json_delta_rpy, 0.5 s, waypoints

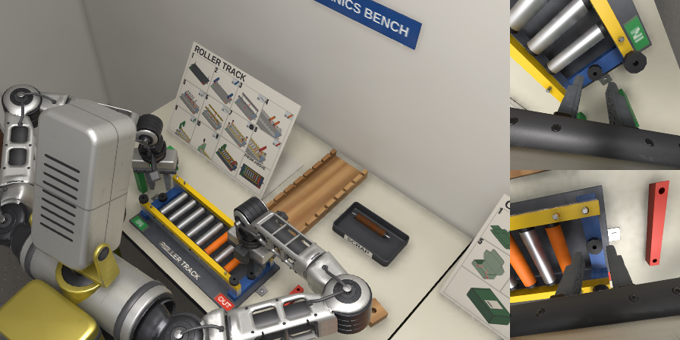R 354 -155 81, 0 0 -100, -12 -99 0, 32. L 414 189 95, 0 0 -100, -52 85 0, 32. Base. Camera -204 -545 1208, 55 37 -75, 57 -82 0

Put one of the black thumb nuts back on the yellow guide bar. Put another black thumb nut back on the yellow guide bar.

{"right": {"position": {"x": 0.1, "y": 0.0, "z": 0.1}}, "left": {"position": {"x": 0.0, "y": 0.5, "z": -12.8}, "rotation": {"roll": -0.1, "pitch": -0.1, "yaw": 0.4}}}
